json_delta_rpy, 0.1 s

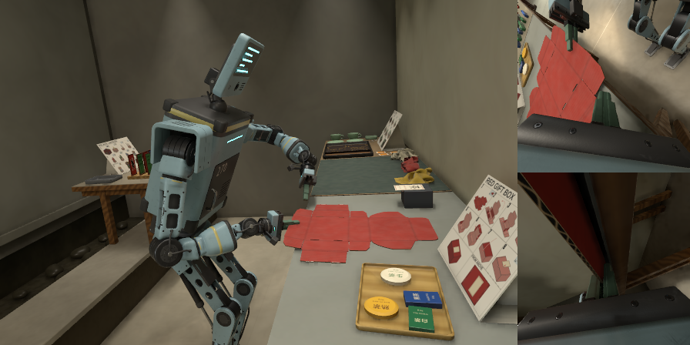R 375 2 16, 75 64 -16, -20 -1 -98, 3. L 378 225 53, 2 -70 -71, -40 65 -65, 0. Base. Camera 683 -1320 546, -31 93 -22, 95 29 -11

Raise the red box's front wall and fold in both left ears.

{"right": {"position": {"x": 0.0, "y": -0.2, "z": 2.8}, "grip": 0.00}, "left": {"position": {"x": 0.1, "y": 0.1, "z": 1.0}, "rotation": {"roll": -0.4, "pitch": 0.3, "yaw": 0.0}}}
